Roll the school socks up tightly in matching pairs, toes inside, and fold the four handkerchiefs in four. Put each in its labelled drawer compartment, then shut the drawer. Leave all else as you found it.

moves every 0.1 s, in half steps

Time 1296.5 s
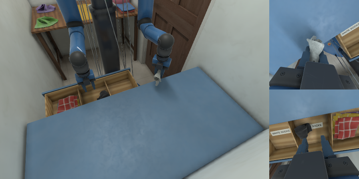C553 R436662372500600500409500460040e413601449 L539648390501600498408502539026e519605467

L441502513502478501500
L441502513502480501500
L441504513499480502500
L441504515499478502500
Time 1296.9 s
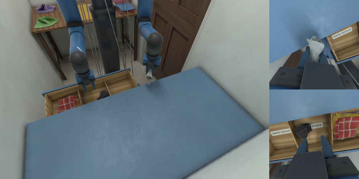C553 R436662372500600500409500460040e413601449 L526649393501600499403502523026e519605472

L443502514499480502500
L443502514501480503500
L442504511501478503500
L445504510500478500500
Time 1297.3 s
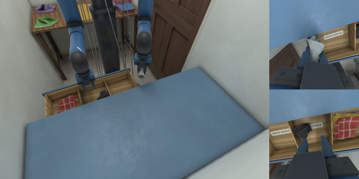C553 R436662372500600500409500460040e413601449 L515649396501600499400501509026e520605475

L447504511500480500500
L446504508501480503500
L448506507501480503500
L450506504499480502500
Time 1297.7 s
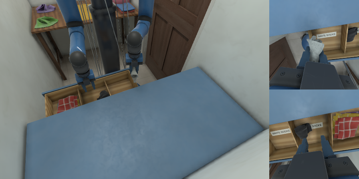C553 R436662372500600500409500460040e413601449 L502651398501600500400501491026e521605475

L451510502499480502500
L451514502502480501500
L450522499502482501500
L451530497499484502500
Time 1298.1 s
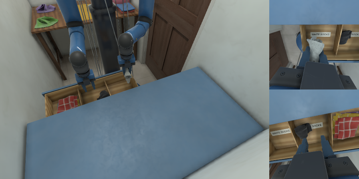C553 R436662372500600500409500460040e413601449 L490654398501600500403501476026e520605471

L452538498499484502500
L455544497499482502500
L466548498499482502500
L477548498499484502500
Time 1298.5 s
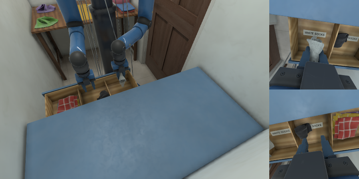C553 R436662372500600500409500460040e413601449 L481664398501600500407500464026e519605468

L486548498
L492550499500496500500
L496548498
L496544498
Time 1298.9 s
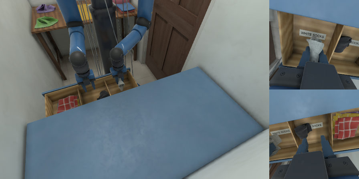C553 R436662372500600500409500460040e413601449 L479675397501600500409500459026e518605466

L498536499
L500526500
L500514500
hold
